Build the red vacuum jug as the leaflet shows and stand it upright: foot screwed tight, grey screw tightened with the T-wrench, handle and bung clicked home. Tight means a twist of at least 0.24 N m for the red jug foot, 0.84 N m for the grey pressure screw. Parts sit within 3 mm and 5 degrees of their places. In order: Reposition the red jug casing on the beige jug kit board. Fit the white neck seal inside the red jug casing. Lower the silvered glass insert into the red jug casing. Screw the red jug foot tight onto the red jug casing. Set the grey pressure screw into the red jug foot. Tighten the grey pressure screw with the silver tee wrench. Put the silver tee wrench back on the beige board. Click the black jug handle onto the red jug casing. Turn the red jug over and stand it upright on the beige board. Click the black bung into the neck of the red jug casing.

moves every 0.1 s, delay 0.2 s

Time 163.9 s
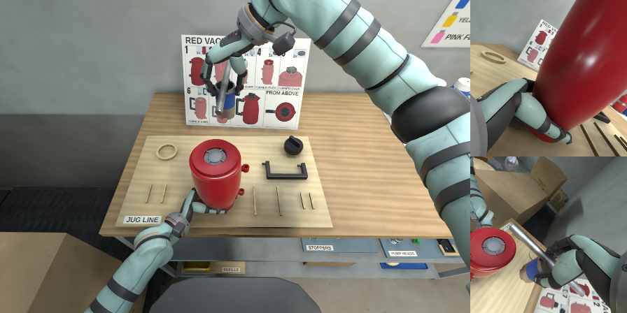C553 R496564340500600500400500509034t512515604i520562605m504562605e575554307 L490632315593524529530500405081t513507604i518408602m504414606e421623216 E500548

R497497484500482500500
R497497484500483500500
R497497484500482500500
R497497485500482500500
R497497485499483500500
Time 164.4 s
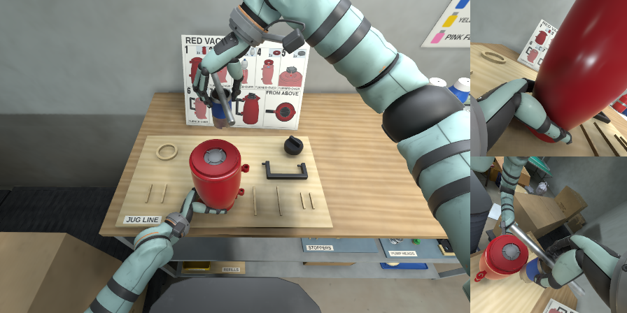C553 R495564332500600500403500475034t512515604i520562605m504562605e571554308 L490632315593524529530500405081t513507604i518408602m504414606e421623216 E500548

R497498484499482500500
R498498484500482500500
R498497485500482500500
R497497484500482500500t503520495
R497499485500484500500
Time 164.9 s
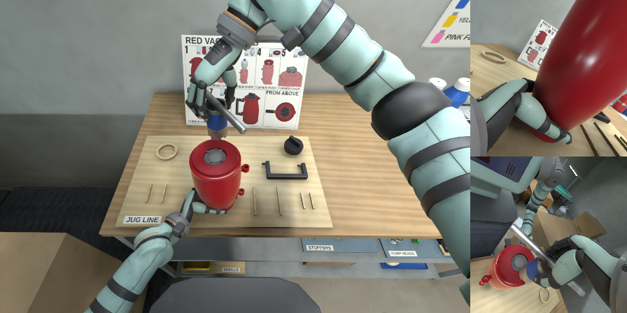C553 R493564324500600500418500443034t512515604i520562605m504562605e567553309 L490632315593524529530500405081t513507604i518408602m504414606e421623216 E500548

R498501487500486500500
R499505490500489500500
R499508493500493500500
R500505496
hold
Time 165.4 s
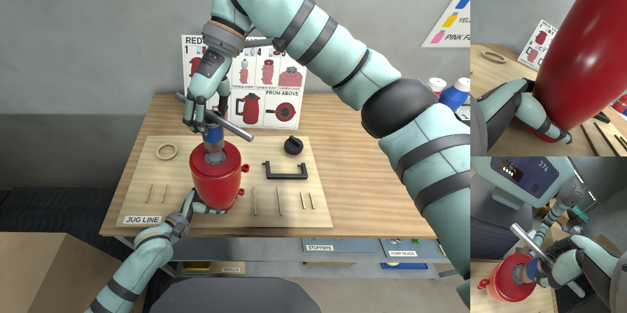C553 R491566317500600500438500422034t513515604i520562605m504562605e562552309 L490632315593524529530500405081t513507604i518408602m504414606e421623216 E500548

hold
hold
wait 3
R501503499500499499500
R501508499
R500508498t501520495m501491497
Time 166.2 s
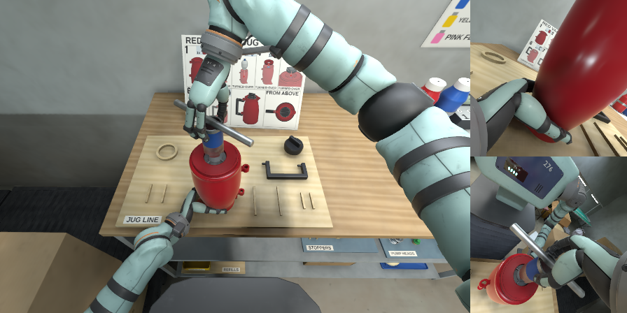C553 R491568317500600500440500420034t513515604i520562605m504562605e562553309 L490632315593524529530500405081t513507604i518408602m504414606e421623216 E500548

R500506498e498510498
R501504498
R501504499
hold
hold
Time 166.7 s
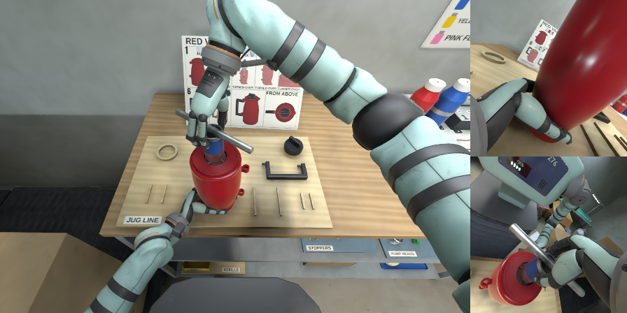C553 R491573317501600499440500420034t513515604i520562605m505563605e561558308 L490633316593524529530500405081t513507604i518408602m504414606e421623217 E500548

hold
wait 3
R501498499500511500500
R501498499500523500500
R501498499500534500500
R501498498500542500500e525514495
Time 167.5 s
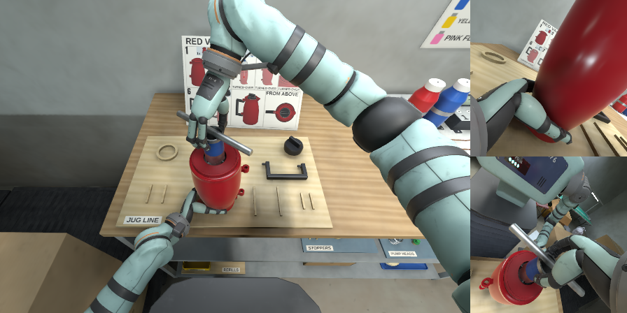C553 R491574317501600499431500427034t513515604i520562605m506563605e565561308 L490633316593524529530500405081t512507604i518408602m504414606e421623217 E500548

R502498498501545500500
R501498499501546500500
R501498499500546500500e520496497
R501498499500546501500
R500498498500546501500
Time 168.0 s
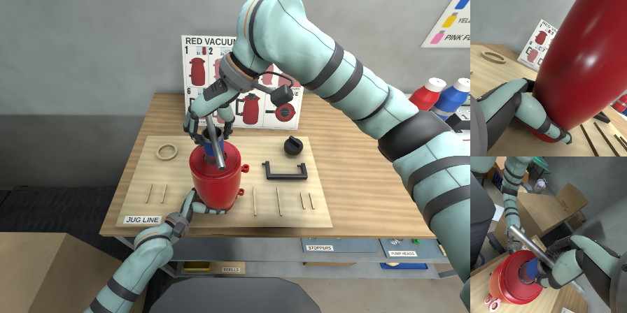C553 R491574317501600499400501491034t511516604i520562605m506563605e575563306 L490633316593524529530500405081t512507604i518408602m504414606e421623217 E500548

R500498498500546500500e502473503
R501498498500546500500
R500498498500546500500t504520495m499490497
R500498499500547500500
R500498499500547500500e471449501
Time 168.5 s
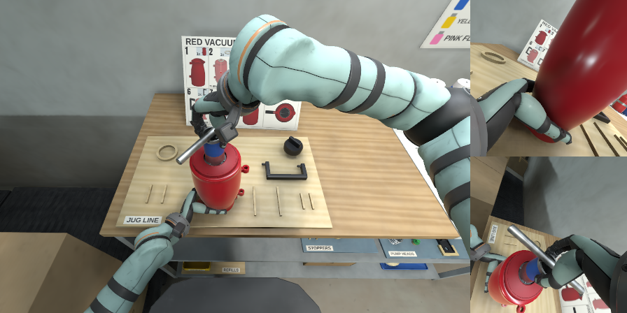C553 R491575317500600499437501577034t511516604i520562605m506563605e577546308 L490633316593524529530500405081t512507604i518408602m504414606e421623217 E500548

R500498499500546499500
R500497499500544499500
R500497499501538500500
R500497498501528500500
R501497498500515500500
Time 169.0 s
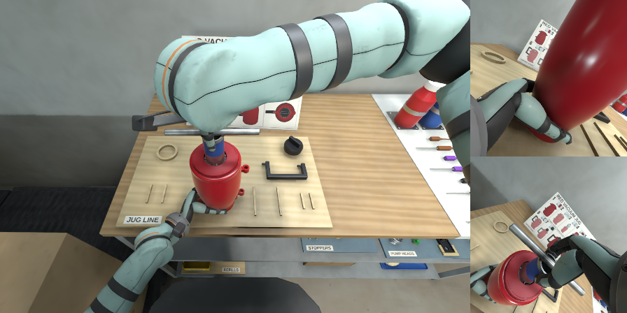C553 R491574317499600499510501599034t512516604i520562605m505563605e562522306 L490633316593524529530500405081t512507604i518408602m504414606e421623217 E500548

R501497499500505500500
hold
hold
hold
hold
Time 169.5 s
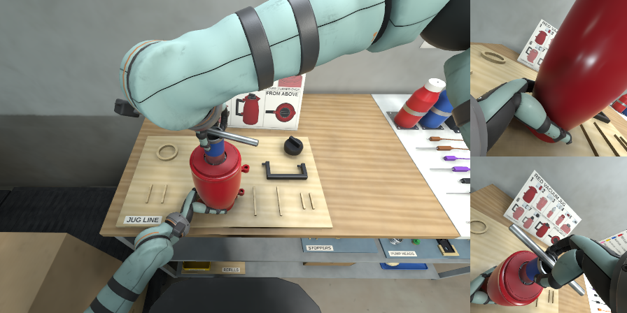C553 R491574317499600500537500593034t512516604i520562605m505563605e555513302 L490633316593524529530500404081t512507604i518408602m504414606e421623217 E500548

R501498498
hold
R501498498
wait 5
R501499498t502510498i499494499m500495499
Rt500499500i500499500m500499500e499496498
Ri500501500m500501500 Lt503476503i499509503
Rt500499500i500502500m500502500
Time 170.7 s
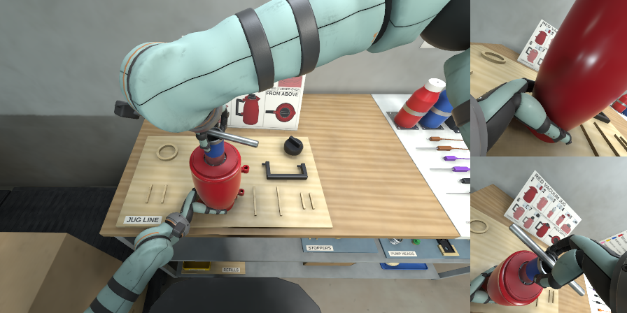C553 R491574317499600500536500593035t513515604i520562605m505563605e555513302 L490633316593524529530500405081t512507604i518408602m504414606e421623217 E500548

Rt500499500i500503500m500503500
Rt500498500i500503500m500503500
Rt500493500i500508500m500508500
Rt500488500i500512500m500513500
Rt500484500i500516500m500516500
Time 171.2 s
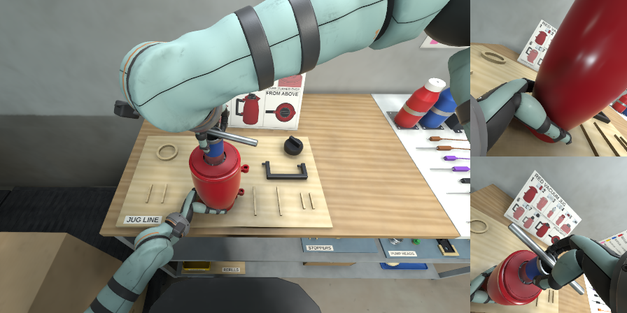C553 R491574317499600500536500593045t512511604i520568606m505568605e555512302 L490633316593524529530501405081t512507604i517408602m503414606e421623217 E500548

Rt500483499i500513500m500517500
Ri500510499
Ri500506499
hold
hold
